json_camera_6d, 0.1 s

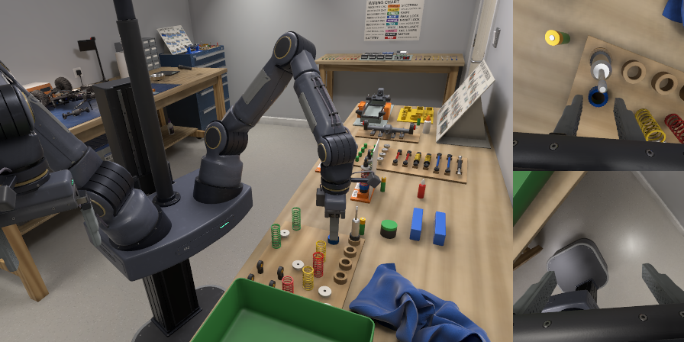R -321 125 542, 8 89 46, -91 25 -32, 110. L 198 150 871, 7 89 46, -20 46 -86, 39. Base. Camera 589, -7 -89 -45
{"right": {"position": [-0.321, 0.125, 0.542], "rotation": [0.400, 0.393, -0.828, -0.913, 0.246, -0.325], "gripper": 0.110}, "left": {"position": [0.198, 0.150, 0.871], "rotation": [0.977, 0.031, -0.212, -0.202, 0.460, -0.864], "gripper": 0.039}, "base": [0.000, 0.000, 0.000]}

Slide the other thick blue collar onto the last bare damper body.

{"right": {"position": [-0.321, 0.125, 0.542], "rotation": [0.400, 0.393, -0.828, -0.913, 0.246, -0.325], "gripper": 0.110}, "left": {"position": [0.200, 0.166, 0.880], "rotation": [0.977, 0.029, -0.212, -0.202, 0.460, -0.865], "gripper": 0.039}, "base": [0.000, 0.000, 0.000]}
